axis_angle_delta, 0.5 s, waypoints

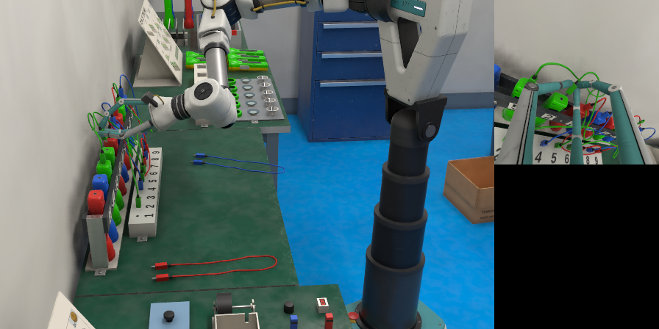R 705 -328 229, 75 -57 -34, -54 -82 19, 6, tips 0 -15 199, 6 3 198, -6 4 198. Base. Camera 1041 1111 863, -41 -79 -45, -89 46 0

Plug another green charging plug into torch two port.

position: 0.3 -0.4 -2.4; rotation: 0.62 -0.57 -0.53 1.9; gripper: 1.5; thumb: 0.0 2.5 -0.9; index: -1.0 -1.7 -0.7; middle: 0.9 -1.8 -0.7
base: 0.0 0.0 0.0
